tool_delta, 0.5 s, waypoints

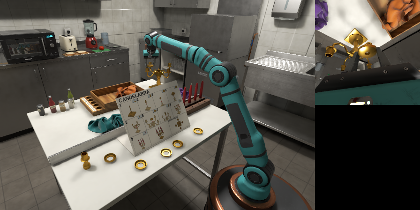R -49 401 1420, -7 91 40, -99 0 -17, 51. Base. Camera 663, 1 47 88, 100 -2 0

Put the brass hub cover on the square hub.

R401411578501500500490 B500500500
